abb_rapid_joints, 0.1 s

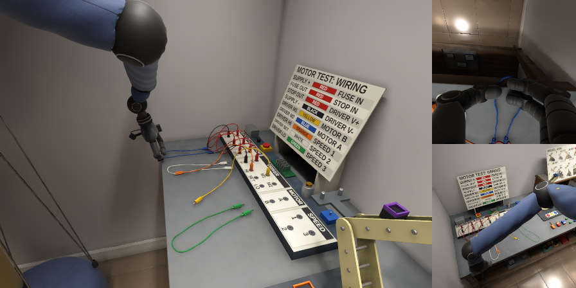R joints 69 11 -111 93 -66 -37 89, 650 69 2, 24 -4 -97, 15 99 0, 7, tips 0 -15 157, 15 15 161, -15 14 160. Torso joints 933. Base. Camera 543 -840 538, 34 81 -47, 92 -39 0
MoveAbsJ [68.7,11.5,-110.9,93.1,-65.8,-36.8,89.4], vmax, fine, tool0;
g_MoveTo 7.1;
Set_thumb [0.0,-15.0,156.8];
Set_index [15.2,14.9,160.6];
Set_middle [-15.2,14.3,160.0];
Set_torso [933.0];
Set_base [0.0,0.0,0.0];

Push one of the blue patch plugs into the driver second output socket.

MoveAbsJ [67.9,11.2,-111.1,94.4,-66.7,-38.0,91.2], vmax, fine, tool0;
g_MoveTo 8.4;
Set_thumb [0.0,-16.0,158.9];
Set_index [15.2,15.5,161.0];
Set_middle [-15.2,14.6,159.7];
